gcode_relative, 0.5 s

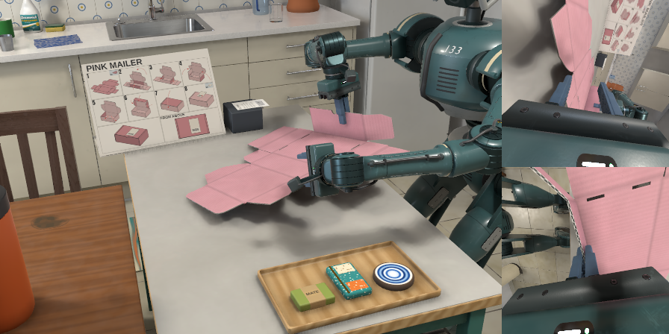R 386 -22 956, -14 15 -98, 96 28 -9, 3. L 594 221 947, 8 -92 -39, -2 -40 92, 50. Base. Camera 999 1309 1515, -22 -87 -43, -96 27 -4

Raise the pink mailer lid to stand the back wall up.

T1 G91 G1 X6.0 Y-3.4 Z13.5 A0.9 B1.7 C0.0 S0.0
T2 G91 G1 X22.6 Y12.2 Z-46.7 A-9.5 B9.4 C10.2 S49.6
